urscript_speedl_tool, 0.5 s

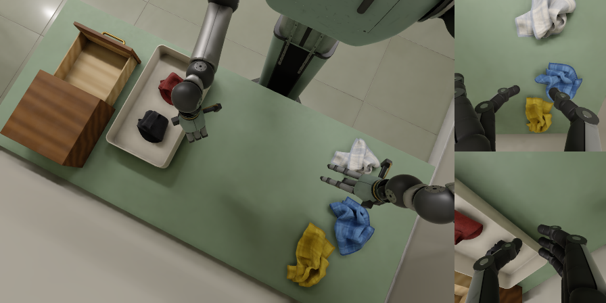R -117 841 196, -6 99 -11, 40 -8 -91, 27, tips 0 -23 145, 23 21 147, 0 21 147, -23 21 147. L 403 816 -11, -1 100 -1, 84 1 -54, 49, tips 0 41 145, 23 -102 129, 0 -25 147, -23 -103 129. Base. Camera 1783, 0 99 14, 100 0 0

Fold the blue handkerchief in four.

speedl(in_tool([0.000, 0.000, 0.000, 0.00, 0.00, 0.00]), a=5) # right
rq_move(201) # right
set_thumb([0.000, 0.000, 0.000]) # right
set_index([0.000, 0.000, 0.000]) # right
set_middle([0.000, 0.000, 0.000]) # right
set_ring([0.000, 0.000, 0.000]) # right
speedl(in_tool([0.010, 0.064, 0.047, 0.00, 0.01, 0.07]), a=5) # left
rq_move(194) # left
set_thumb([0.000, -0.014, -0.002]) # left
set_index([0.000, 0.000, 0.000]) # left
set_middle([0.000, 0.006, -0.002]) # left
set_ring([0.000, 0.000, 0.000]) # left
set_base([0.000, 0.000, 0.000])
